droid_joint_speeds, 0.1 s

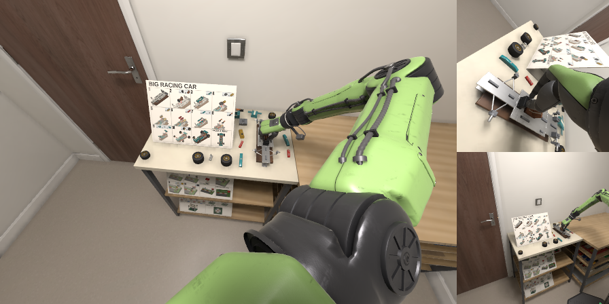R joints -50 101 84 21 58, 424 -517 86, 18 -20 -96, 73 69 -1, 0, tips 15 36 125, 16 58 126, 6 43 74, -10 40 66. Torso joints 725. Base. Head -38 52. Camera 108 -46 673, 49 -38 -79, -61 -79 0

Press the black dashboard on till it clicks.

[0.00, 0.00, 0.00, 0.00, 0.00, 1.00, 0.000, 0.000, 0.000, 0.000, 0.000, 0.000, 0.000, 0.000, 0.000, 0.000, 0.000, 0.000, 0.000, 0.000, 0.000, 0.00, 0.00, 0.00]
